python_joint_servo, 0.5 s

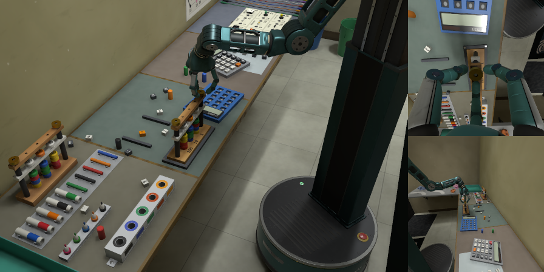R joints 29 23 76 -35 -80 -118, 455 -279 180, 0 1 -100, 1 100 1, 35, tips 0 -26 152, 22 13 152, -22 13 152. Torso joints 829. Base. Camera 1135 788 1008, -42 -65 -63, -84 54 0
arm.servo_j([0.509, 0.408, 1.323, -0.607, -1.397, -2.062])
arm.gripper.move(0.035)
arm.move_thumb(0.000, -0.026, 0.152)
arm.move_index(0.022, 0.013, 0.152)
arm.move_middle(-0.022, 0.013, 0.152)
torso.move(0.829)
base.move(0.000, 0.000, 0.000)

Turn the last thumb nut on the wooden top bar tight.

arm.servo_j([0.511, 0.399, 1.332, -0.595, -1.375, -2.092])
arm.move_middle(-0.023, 0.013, 0.152)
